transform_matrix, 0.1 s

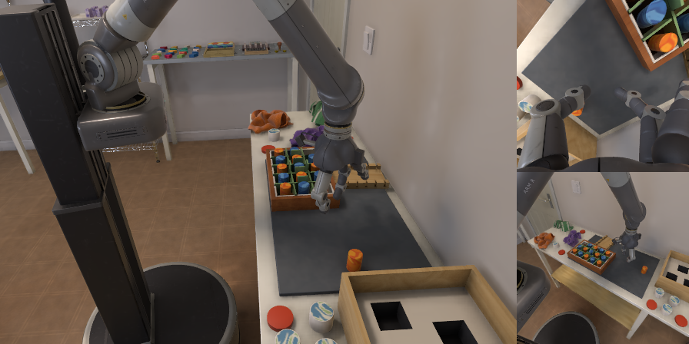R 530 -315 946, 0 0 -100, 81 59 0, 41, tips 0 -34 176, 30 125 157, 0 31 178, -30 125 157. Camera 198 -930 1453, 20 82 -53, 97 -26 -4
matrix: -0.590 0.807 0.004 0.530 0.807 0.590 -0.001 -0.315 -0.003 0.003 -1.000 0.946; gripper: 0.041; thumb: 0.000 -0.034 0.176; index: 0.030 0.125 0.157; middle: 0.000 0.031 0.178; ring: -0.030 0.125 0.157

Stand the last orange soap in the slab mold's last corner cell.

matrix: -0.596 0.803 0.003 0.533 0.803 0.596 -0.001 -0.367 -0.003 0.002 -1.000 0.946; gripper: 0.042
